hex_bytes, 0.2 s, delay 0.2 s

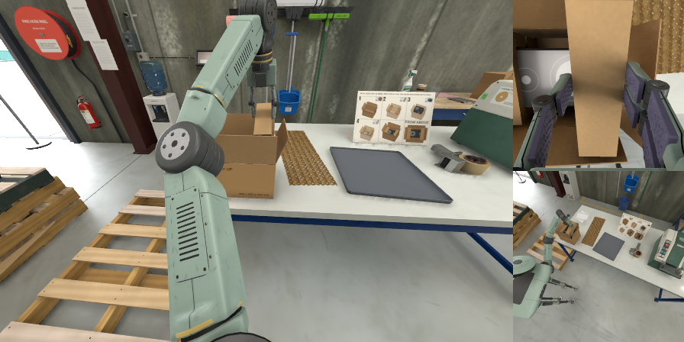R 23 166 589, 8 97 24, 100 -6 -7, 53. Base. Head -12 35. Camera 455, 0 57 82, 100 0 0

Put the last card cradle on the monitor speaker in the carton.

7B583491A83C71B806ABC800800800800800
